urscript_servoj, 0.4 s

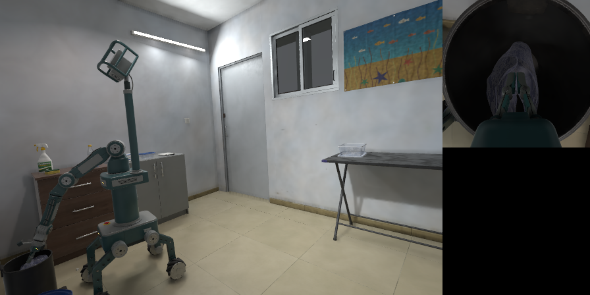R joints 19 114 42 -81 -16 -130, 583 -134 338, 49 12 -87, 26 -97 1, 2. Base. Camera 354 1695 1107, -60 -80 -9, -79 60 -7
servoj([0.3285, 1.9947, 0.7395, -1.4076, -0.2799, -2.2706])
rq_move(249)
set_base([0.000, 0.000, 0.0000])

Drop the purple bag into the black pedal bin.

servoj([0.3288, 1.9968, 0.7342, -1.4249, -0.2790, -2.2529])
rq_move(105)
